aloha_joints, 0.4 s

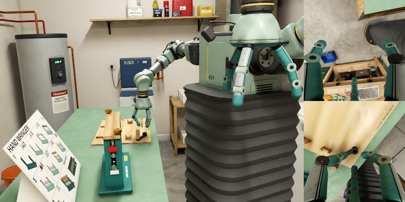R joints 82 105 -117 120 -126 70 19, 201 -529 79, 0 0 -100, -94 34 0, 40, tips 0 -28 146, 24 14 147, -24 14 147. L joints 4 125 6 118 -84 99 -94, 317 411 427, 0 0 -100, 0 -100 0, 142, tips 0 82 147, 71 -41 147, -71 -41 147. Torso joints 504. Base. Camera 712 841 539, -37 -90 -22, -92 39 -3
[0.069, 2.184, 0.107, 2.062, -1.474, 1.725, -1.638, 1.00, 0.000, 0.082, 0.147, 0.071, -0.041, 0.147, -0.071, -0.041, 0.147, 1.432, 1.839, -2.039, 2.092, -2.202, 1.217, 0.339, 0.28, 0.000, -0.028, 0.146, 0.024, 0.014, 0.147, -0.024, 0.014, 0.147, 0.504, 0.000, 0.000, 0.000]

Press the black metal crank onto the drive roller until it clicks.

[0.069, 2.188, 0.109, 2.057, -1.470, 1.730, -1.645, 1.00, 0.000, 0.082, 0.147, 0.071, -0.041, 0.147, -0.071, -0.041, 0.147, 1.432, 1.771, -2.170, 2.025, -2.206, 1.062, 0.430, 0.28, 0.000, -0.027, 0.147, 0.024, 0.013, 0.147, -0.024, 0.014, 0.147, 0.502, 0.000, 0.000, 0.000]
